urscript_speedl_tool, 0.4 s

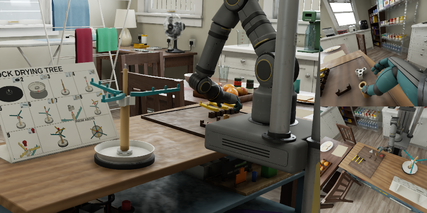R 262 384 1795, 7 60 79, 99 6 -14, 44, tips 13 11 104, 18 68 105, 4 68 105. Base. Camera 495, 0 21 98, 100 -2 0

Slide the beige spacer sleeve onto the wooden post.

speedl(in_tool([-0.007, 0.006, 0.034, 0.11, -0.08, -0.22]), a=5)
rq_move(117)
set_thumb([0.000, 0.000, 0.000])
set_index([0.000, 0.000, 0.000])
set_middle([0.000, 0.000, 0.000])
set_base([0.000, 0.000, 0.000])
